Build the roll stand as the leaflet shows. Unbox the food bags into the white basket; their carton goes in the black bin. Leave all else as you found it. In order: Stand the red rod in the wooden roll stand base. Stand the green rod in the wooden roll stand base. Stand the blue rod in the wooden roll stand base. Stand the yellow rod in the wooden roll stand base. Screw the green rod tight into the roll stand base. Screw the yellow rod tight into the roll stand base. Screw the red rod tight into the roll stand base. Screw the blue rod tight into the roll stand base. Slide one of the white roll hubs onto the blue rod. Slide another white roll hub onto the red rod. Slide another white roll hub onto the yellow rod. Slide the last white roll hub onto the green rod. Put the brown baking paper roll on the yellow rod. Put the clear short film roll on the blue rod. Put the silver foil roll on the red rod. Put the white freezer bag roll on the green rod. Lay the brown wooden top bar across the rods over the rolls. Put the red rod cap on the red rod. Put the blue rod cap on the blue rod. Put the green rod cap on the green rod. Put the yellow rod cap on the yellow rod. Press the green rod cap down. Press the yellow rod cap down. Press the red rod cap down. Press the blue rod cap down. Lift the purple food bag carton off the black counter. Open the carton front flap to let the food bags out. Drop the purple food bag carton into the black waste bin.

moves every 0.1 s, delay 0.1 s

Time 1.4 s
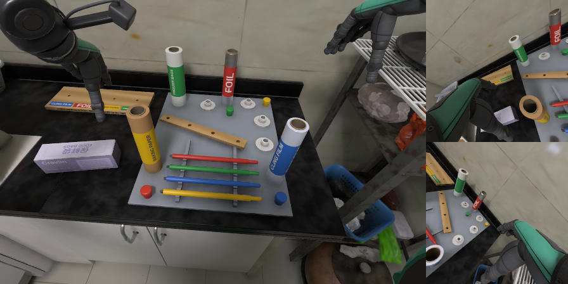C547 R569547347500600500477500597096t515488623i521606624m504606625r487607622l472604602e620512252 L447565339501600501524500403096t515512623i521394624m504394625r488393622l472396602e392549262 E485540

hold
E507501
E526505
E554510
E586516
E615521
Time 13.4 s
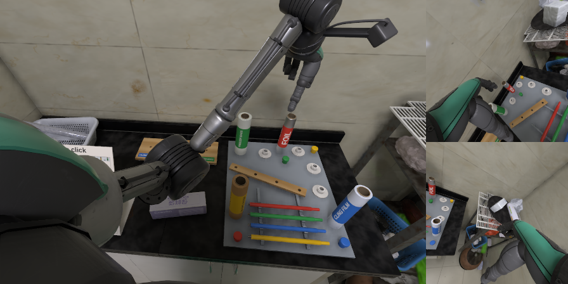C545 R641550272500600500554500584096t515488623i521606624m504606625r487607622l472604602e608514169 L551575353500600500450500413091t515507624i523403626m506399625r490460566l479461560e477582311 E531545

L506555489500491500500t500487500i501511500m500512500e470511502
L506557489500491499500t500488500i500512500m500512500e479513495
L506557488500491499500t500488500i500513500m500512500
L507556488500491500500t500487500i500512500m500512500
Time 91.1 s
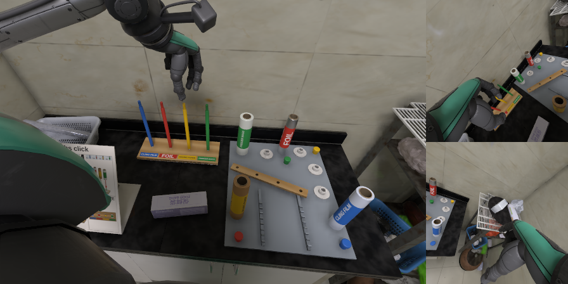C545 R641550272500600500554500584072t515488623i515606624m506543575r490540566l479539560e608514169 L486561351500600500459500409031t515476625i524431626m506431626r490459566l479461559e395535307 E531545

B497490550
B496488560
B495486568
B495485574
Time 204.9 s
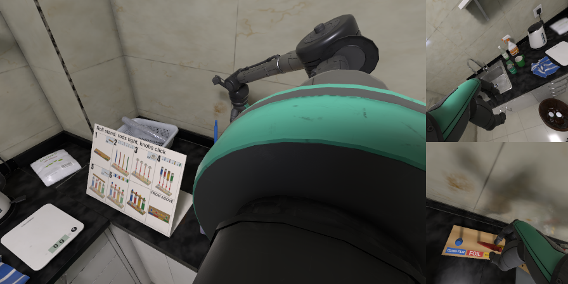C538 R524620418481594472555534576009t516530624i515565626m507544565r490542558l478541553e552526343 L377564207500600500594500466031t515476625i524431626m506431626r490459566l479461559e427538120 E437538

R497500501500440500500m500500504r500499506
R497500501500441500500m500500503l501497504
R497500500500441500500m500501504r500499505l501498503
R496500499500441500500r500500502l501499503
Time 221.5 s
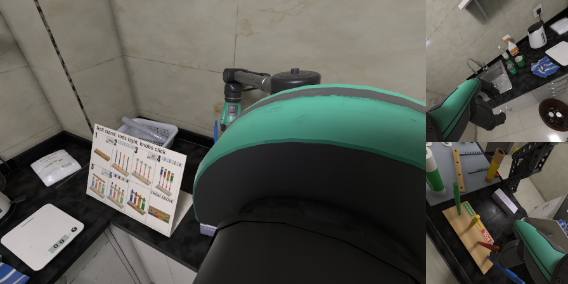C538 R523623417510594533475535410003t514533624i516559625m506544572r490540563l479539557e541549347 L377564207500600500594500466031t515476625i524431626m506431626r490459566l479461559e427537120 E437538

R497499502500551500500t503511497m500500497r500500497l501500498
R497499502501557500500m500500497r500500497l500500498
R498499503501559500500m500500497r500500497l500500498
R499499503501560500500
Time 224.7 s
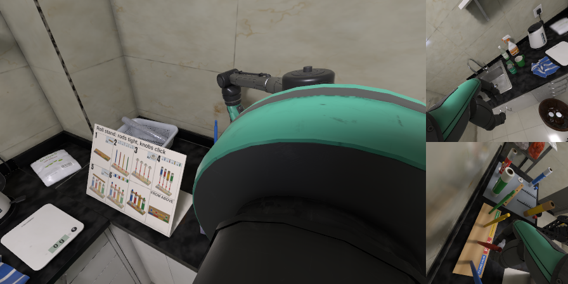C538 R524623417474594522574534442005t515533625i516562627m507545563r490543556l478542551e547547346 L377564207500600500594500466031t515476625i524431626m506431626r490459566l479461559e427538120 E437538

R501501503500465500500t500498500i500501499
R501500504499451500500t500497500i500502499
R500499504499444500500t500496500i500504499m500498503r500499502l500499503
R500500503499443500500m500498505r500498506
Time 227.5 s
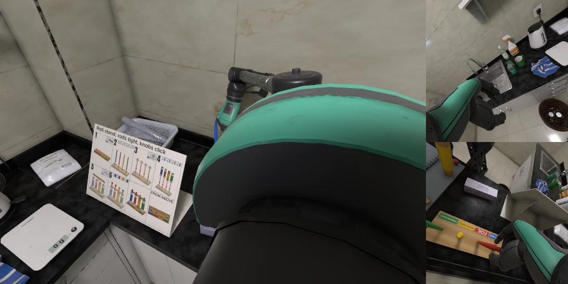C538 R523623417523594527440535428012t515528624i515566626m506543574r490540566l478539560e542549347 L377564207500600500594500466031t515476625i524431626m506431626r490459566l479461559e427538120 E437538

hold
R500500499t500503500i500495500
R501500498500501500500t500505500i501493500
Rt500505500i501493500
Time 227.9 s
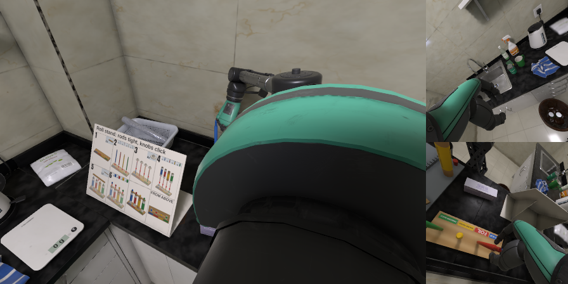C538 R523623417523594526439535428007t515531624i515562626m506544574r490540566l478539560e543549347 L377564207500600500594500466031t515476625i524431626m506431626r490459566l479461559e427538120 E437538

R501499499500502500500t500505500i501493500
R500500500500504500500t501502499i501496499
R500500501500508500500t501506498i501492497m500500499r500500499l501500499
R499500501500518500500t502511496i502489495m500500497r500500497l501500497
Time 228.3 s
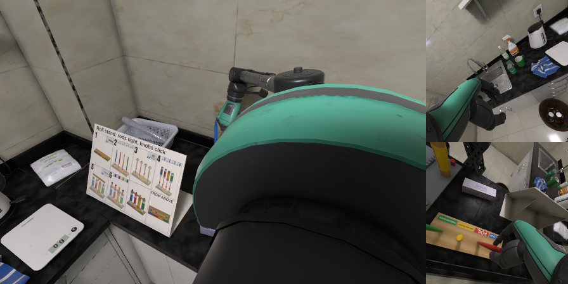C538 R523623417524594525435535432005t515532624i516559626m506544574r490540566l478539560e543548347 L377564207500600500594500466031t515476625i524431626m506431626r490459566l479461559e427538120 E437538

R499500501500530500500t502512497i502488496
R499499502500544500500t502510497i502491497m500500497r500500497l501500497
R499499503500555500500t502511497i501490497m500500497r500500497l501501497
R500499503500560500500t503511497i501489496m500500497
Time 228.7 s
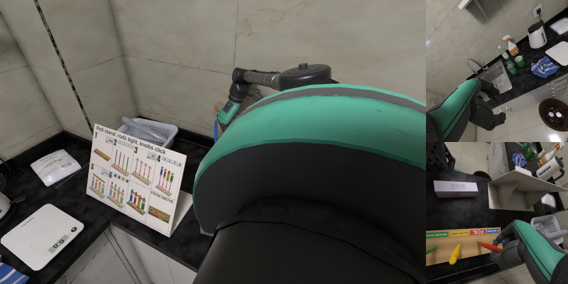C538 R523623417535594504407535488003t513533624i516558626m506544569r490540561l479540555e547544346 L377564207500600500594500466031t515476625i524431626m506431626r490459566l479461559e427537120 E437538

R501499503501561500500t504511497m500500497r500500497l500500498
R501500503501562500500m500500497l500500498
R502500502500562500500m500500497r500501497l500500498
R503499502500560500500
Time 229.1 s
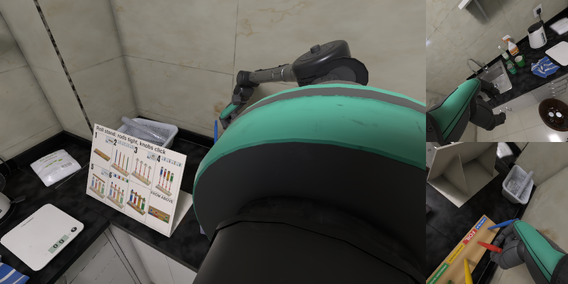C538 R524623418529594480425535556003t513533624i516559625m507544566r490540558l479540553e552534344 L377564207500600500594500466031t515476625i524431626m506431626r490459566l479461559e427538120 E437538

R503499501501559500500t505511497m500500497l500501499
R503499500501559499500
R502499499500559499500m500501498r500501499l500501499e499489499
R502500499500559500500
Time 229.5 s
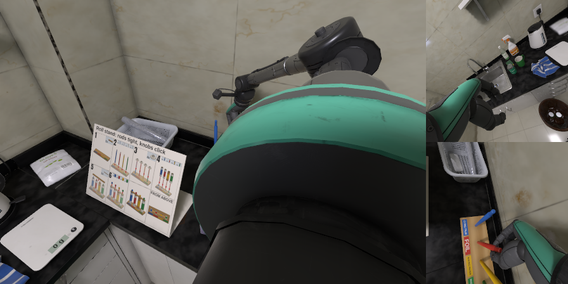C538 R524623418501594466500534594004t514533624i516559626m507545563r490541557l478541552e553527343 L377564207500600500594500466031t515476625i524431626m506431626r490459566l479461559e427538120 E437538

R502499498501560500500
R502499497500561499500r500501499l500501499
R501499497500561499500
R501500497500561500500
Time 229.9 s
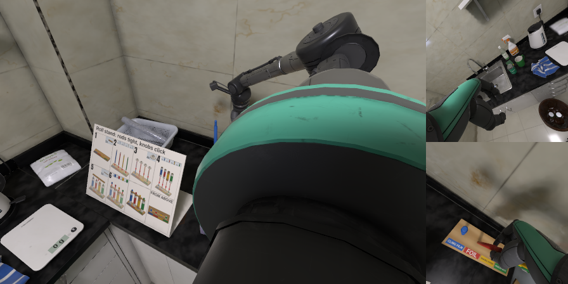C538 R524623418478594475564534569004t515533624i516559626m507545563r490542556l478542551e551528344 L377564207500600500594500466031t515476625i524431626m506431626r490459566l479461559e427537120 E437538

R500499497500562500500
R499499496500562500500
R498500497500561500500
R498499497500561500500
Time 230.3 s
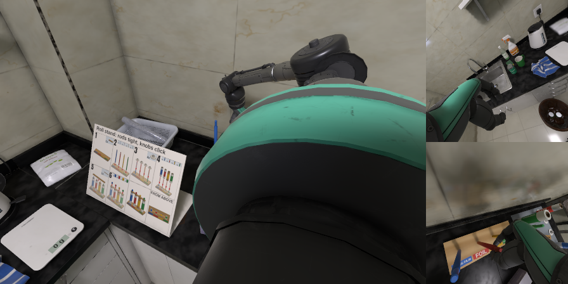C538 R524623417467594506593533486004t514534624i516559626m507545563r490542556l478542550e550538345 L377564207500600500594500466031t515476625i524431626m506431626r490459566l479461559e427537120 E437538

R497499497500560500500
R497500498500542500500
R498500499500519501500
hold
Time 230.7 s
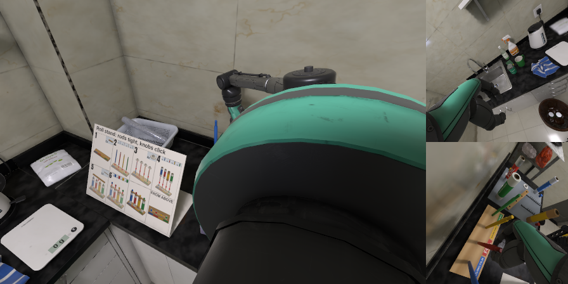C538 R524624417474594521576533444003t513534624i516559625m507545563r490542556l478542550e547548346 L377564207500600500594500466031t515476625i524431626m506431626r490459566l479461559e427537120 E437538

hold
R498499500500498500500t506508498i502490497
R498499501500496500500t502503499i500496499
R499500501500489500500t499500500i499500500
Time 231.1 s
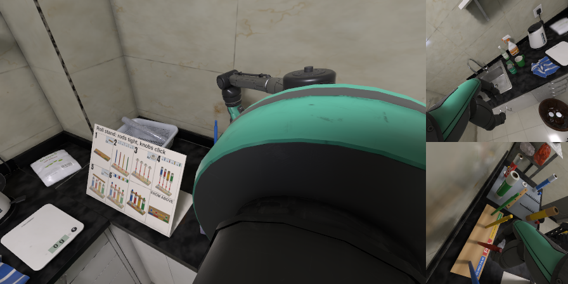C538 R524623417474594520577533446004t513533624i516560626m507545563r490542556l478542550e547547346 L377564207500600500594500466031t515476625i524431626m506431626r490459566l479461559e427537120 E437538

R499500501500481501500t499499500i499501500
R499500502499468501500t500498500i500501500
R499500503499457500500t500497500i500502500
R500500503499451500500t500496500i500503499
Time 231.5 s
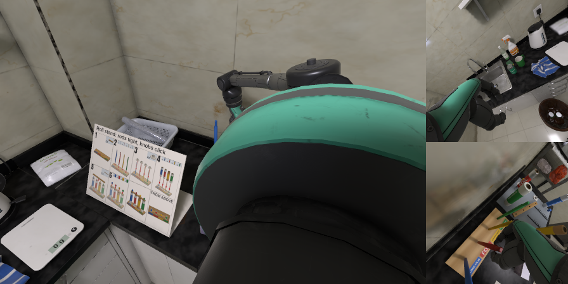C538 R524623417467594507592533481008t512531624i515563626m507545563r490542556l478542550e549541345 L377564207500600500594500466031t515476625i524431626m506431626r490459566l479461559e427537120 E437538

R500499503500450500500t500498500
R499499503500450500500
R499499503500450500500
R498499503500451500500t501500500m500500502r500499502l500499501
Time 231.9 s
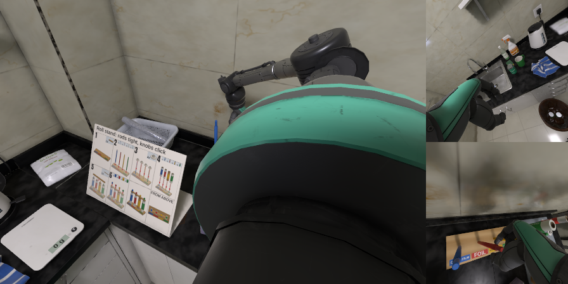C538 R524623418471594483582533546011t512529624i515565625m507545563r490542556l478542550e550530345 L377564207500600500594500466031t515476625i524431626m506431626r490459566l479461559e427537120 E437538

R498499502500453500500m500498504r500500503l500498504
R498499501500464500500t502499500m500497505r500499503l501497504
R499500501500478500500m500499506r500499506l501499505
R500500501500490500500l501500503
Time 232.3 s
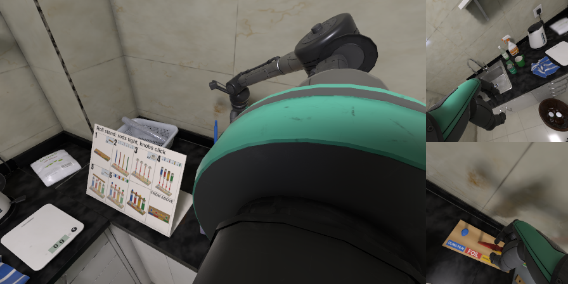C538 R524623418484594471547534582010t514528624i515565625m507543569r490541562l479539556e551527344 L377564207500600500594500466031t515476625i524431626m506431626r490459566l479461559e427537120 E437538

Rl500500502
Rm500500502r500500502l500500502
R500499500m500500502r500500502
Rt501502500i500498500m499501503r500500502l501500502
R501499500t501504500i500496500
R502500500
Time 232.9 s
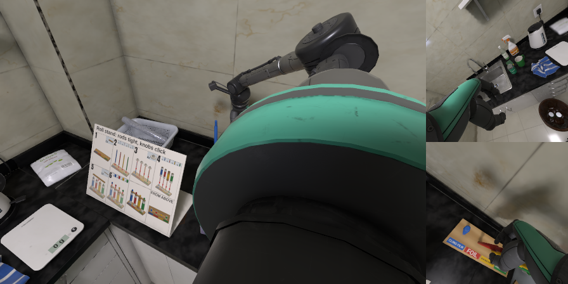C538 R524623418484594470546534582008t515530624i515564625m506544573r490541565l479539559e551527344 L377564207500600500594500466031t515476625i524431626m506431626r490459566l479461559e427537120 E437538

Rt500503500i500496500m500500501
Rt500503500i500496500
Rt500500501i500501500
R500500500500501500500t501508498i502491497m500500499r500500499l500500499
Rt502519493i504481492m500500497r500500497l500500498
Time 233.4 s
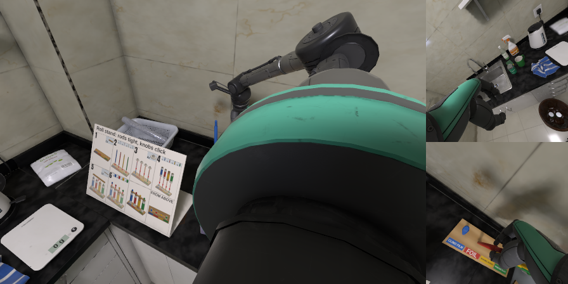C538 R524623418484594470546534582004t515533624i516561625m506544574r490541565l479539559e551527344 L377564207500600500594500466031t515476625i524431626m506431626r490459566l479461559e427537120 E437538

Rt503526488i505474488l500500497
Rt502525489m500500497r500500497
R500499500500502500500t502525489m500500497r500500497l501501498
R501499499500511500500m500500497l501501498
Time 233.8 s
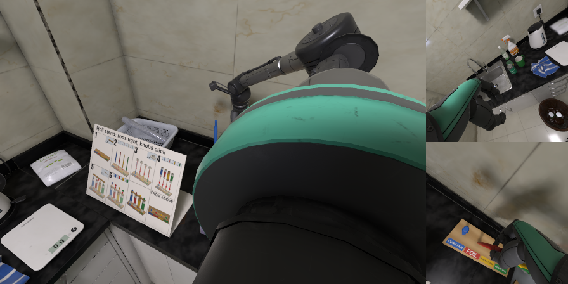C538 R524623418484594471547533582002t515534624i516558624m506544571r491541562l479539556e551527344 L377564207500600500594500466031t515476625i524431626m506431626r490459566l479461559e427537120 E437538

R502499499500520500500m500500497r499500497l500501498
R502499498500527500500
R502499498500528500500t505525489m500500497r500501497l500500498
R502499498499519500500
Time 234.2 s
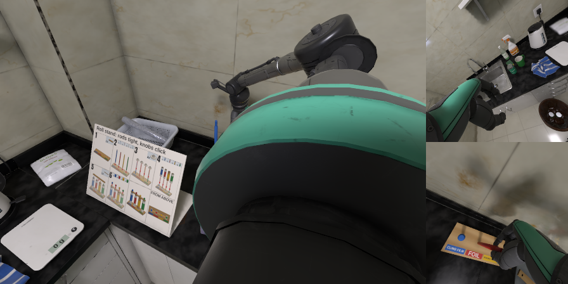C538 R524623418475594479572533561001t511535623i516558624m506544567r490541559l479540553e551528344 L377564207500600500594500466031t515476625i524431626m506431626r490459566l479461559e427537120 E437538

Rt508525490i504476490m500500497r500501498l500501498
hold
Rt509526489i504477490m500501498r499501499l500501499
R500499499500502500500
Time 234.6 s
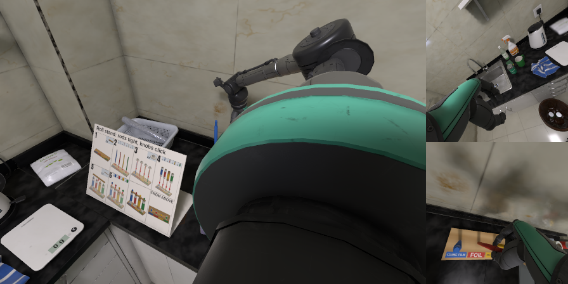C538 R524623418474594480576533556002t512534623i518557625m506544564r490542557l478541552e551529344 L377564207500600500594500466031t515476625i524431626m506431626r490459566l479461559e427537120 E437538

R500499498500511500500
R501499497499519500500
R501499497499516500500t510527489i504478490m500500499r500501499
hold
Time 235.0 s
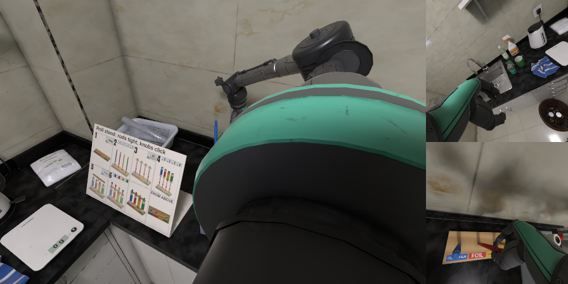C538 R524623418471595486585532541002t511534623i517557625m506545563r490543556l478542551e550531344 L377564207500600500594500466031t515476625i524431626m506431626r490459566l479461559e427537120 E437538

hold
hold
R500499499499511501500t510527488
R500499498500520501500
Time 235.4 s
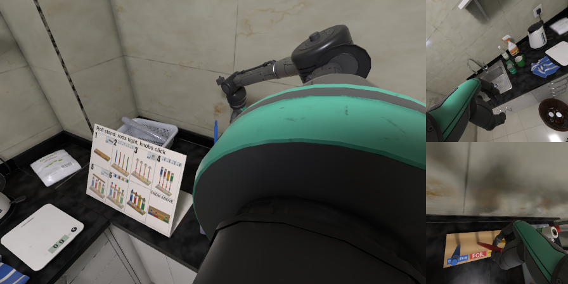C538 R525623418471595486586532539002t512534624i518557625m506545562r490543556l478542551e550532345 L377564207500600500594500466031t515476625i524431626m506431626r490459566l479461559e427537120 E437538

R500499498500516501500
Rt513527488
R500499499499502500500
hold
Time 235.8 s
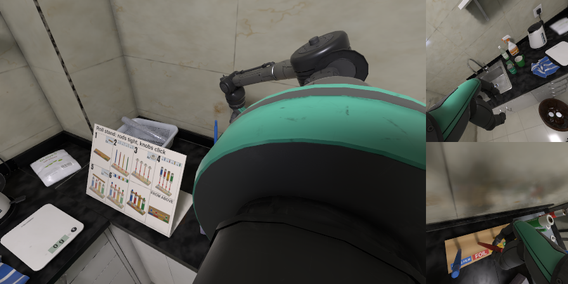C538 R524623418468594493592533523001t511535623i519557625m506545562r490543556l478542551e550533345 L377564207500600500594500466031t515476625i524431626m506431626r490459566l479461559e427537120 E437538

hold
R500499498499507501500t515527488
R500499498500513501500
R500499498500511501500
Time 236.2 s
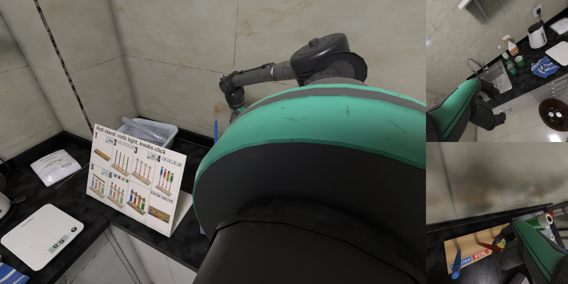C538 R525623418468595494593533517001t512535623i519557625m506545562r490543556l478542551e550535345 L377564207500600500594500466031t515476625i524431626m506431626r490459566l479461559e427537120 E437538

hold
Rt516527488
hold
Rt513521492i501481492
R500498499t504507498i500494498
R500497499t499500500i499501500
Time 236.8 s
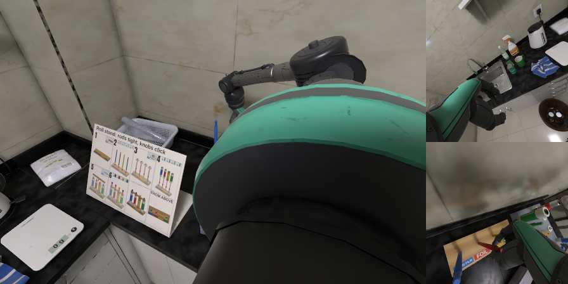C538 R524623418467594497594533511002t513534623i520557625m506545562r490543556l478542551e550535345 L377564207500600500594500466031t515476625i524431626m506431626r490459566l479461559e427537120 E437538

Rt499499500i499501500
Rt499498500i499501500
R500498499t500498499i500501499
Rt500496499i500503499
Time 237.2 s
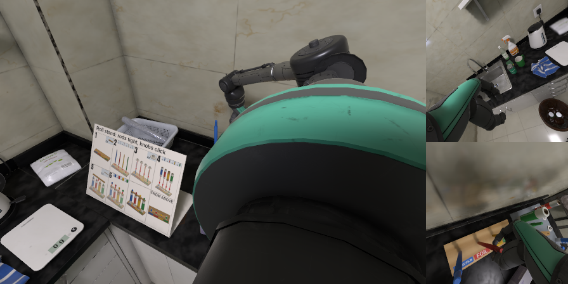C538 R524623418467594497594533511006t512532624i519561626m506545562r490543556l478542551e550534345 L377564207500600500594500466031t515476625i524431626m506431626r490459566l479461559e427537120 E437538

Rt500497500
R500497500
R500487500t501499501i498501501m500499504r500499502l500499501
R500476497t502500501i497501501m500499506r500498506l500500503
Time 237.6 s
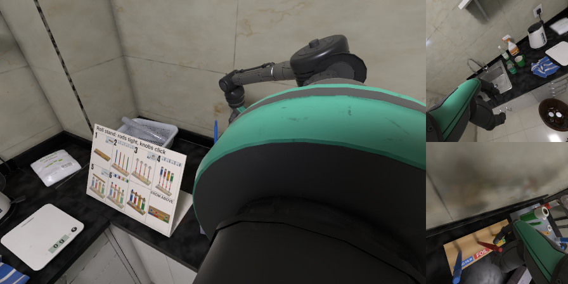C538 R524622418467594497594533511010t512529623i519563625m506545563r490543556l478542551e550533345 L377564207500600500594500466031t515476625i524431626m506431626r490459566l479461559e427537120 E437538

R499468486t502500501m500500506r500499505l500499503
R498469472t502500500i498501500m500500506l501498506
R497480458m500500505r500500502
R498492455m500499504r500500502l500500503
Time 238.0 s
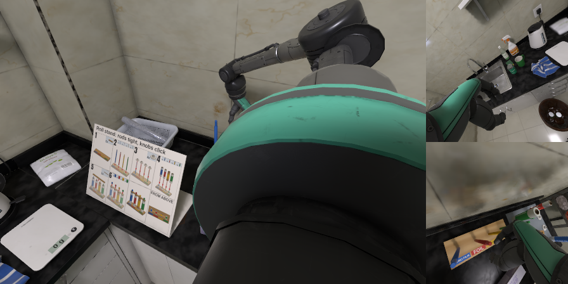C538 R523609408467594498594533511011t514529624i515565626m506544571r490541562l479539558e552515340 L377564207500600500594500466031t515476625i524431626m506431626r490459566l479461559e427538120 E437538

R499499470m500500502r500500502l500500502
Rm500500502r500500502
Rr500500502
R500501502499500500500
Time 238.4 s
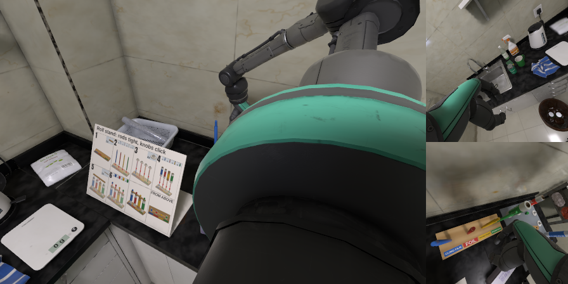C538 R522609401467594497594533511011t515529624i515565626m506543574r490541564l478539559e553509338 L377564207500600500594500466031t515476625i524431626m506431626r490459566l479461559e427537120 E437538

Rr500499501 B500500503
B500498514
Rr500499501 B501494531
B502491544
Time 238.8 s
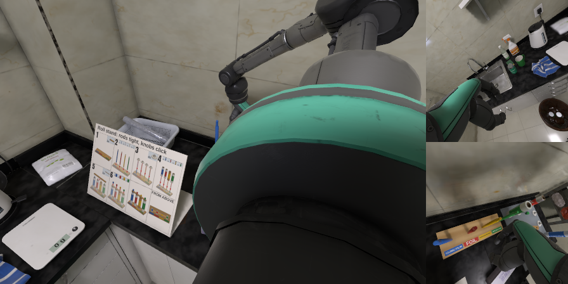C538 R522609401467594497594533511011t515529624i515565626m506543574r490540565l478539559e551509339 L377564207500600500594500466031t515476625i524431626m506431626r490459566l479461559e429538120 E437538

B502491545
B501494533
B500497515
hold
